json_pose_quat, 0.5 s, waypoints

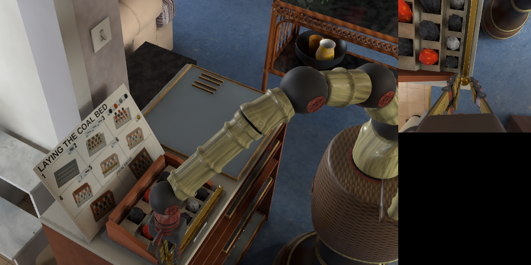R 566 470 85, 0 0 -100, -100 9 0, 25. Base. Camera 297 1135 1369, 18 -65 -73, -96 -28 1
{"arm": {"position": [0.566, 0.470, 0.085], "rotation": [0.000, -0.676, 0.737, -0.002], "gripper": 0.025}, "base": [0.000, 0.000, 0.000]}

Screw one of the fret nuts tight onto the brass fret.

{"arm": {"position": [0.566, 0.469, 0.083], "rotation": [0.000, -0.456, 0.890, -0.002], "gripper": 0.036}}
